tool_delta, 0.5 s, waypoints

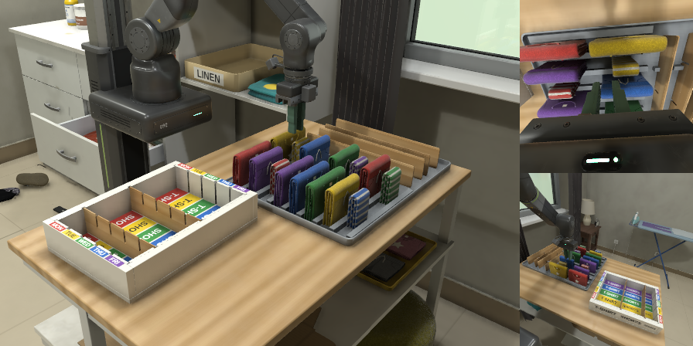R 94 500 1240, 0 100 0, 65 0 76, 18. Base. Camera 638, 0 45 89, 100 -1 0

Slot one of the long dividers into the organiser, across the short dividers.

R483637505500500501500 B500500500
